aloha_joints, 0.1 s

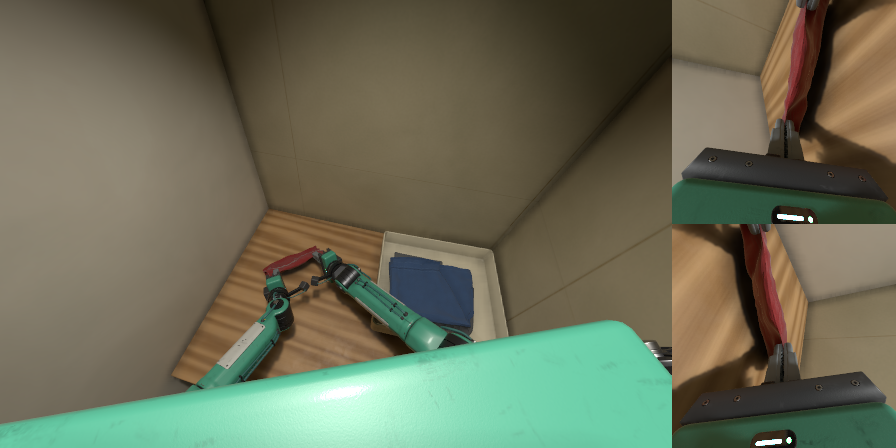R joints 14 7 -39 64 4 -7 -72, 639 -12 68, 77 46 -44, 42 14 89, 2. L joints 6 13 -43 76 -57 -44 4, 586 139 68, 89 12 -44, -42 -14 -90, 2. Torso joints 922. Base. Head -9 52. Camera 129 -11 906, 61 -9 -79, -15 -99 0
[0.102, 0.222, -0.750, 1.328, -0.993, -0.761, 0.069, 0.02, 0.248, 0.124, -0.683, 1.109, 0.062, -0.124, -1.264, 0.02, 0.922, 0.000, 0.000, 0.000, -0.151, 0.902]

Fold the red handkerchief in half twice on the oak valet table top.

[0.098, 0.220, -0.752, 1.326, -0.991, -0.762, 0.067, 0.04, 0.244, 0.129, -0.687, 1.112, 0.066, -0.126, -1.261, 0.03, 0.922, 0.000, 0.000, 0.000, -0.149, 0.905]
